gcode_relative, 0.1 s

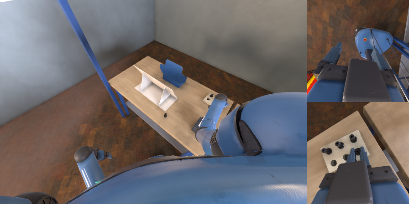R 394 -732 75, 12 -62 -77, -98 -19 0, 17. L 269 282 49, 0 0 -100, 0 -100 0, 94. Base. Head -17 56. Camera 98 -21 839, 53 -16 -83, -29 -96 0

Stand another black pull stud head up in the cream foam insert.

T1 G91 G1 X-0.1 Y-0.6 Z-0.9 A0.0 B0.0 C0.0 S0.0
